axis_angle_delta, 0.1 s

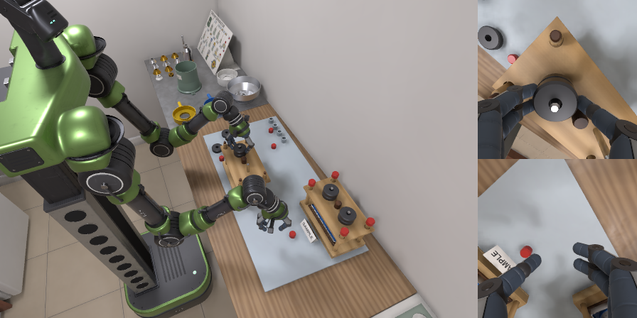R 500 -349 131, 0 0 -100, -85 53 0, 41, tips 0 -30 146, 12 29 147, -12 28 146. L 526 20 187, 0 1 -100, 61 -79 -1, 48, tips 0 32 145, 12 -33 146, -12 -33 147. Base. Camera 230 -763 1085, 22 61 -76, 92 -38 -4

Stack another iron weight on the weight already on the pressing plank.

right position: 0.0 0.0 0.0; gripper: 4.2; thumb: 0.0 0.0 0.0; index: 0.0 0.0 0.0; middle: 0.0 0.0 0.0
left position: 0.0 0.0 -0.1; rotation: 0.46 0.88 0.11 0.1; gripper: 2.8; thumb: 0.0 -0.6 -0.1; index: 0.0 0.5 -0.1; middle: 0.0 0.6 -0.1
base: 0.0 0.0 0.0
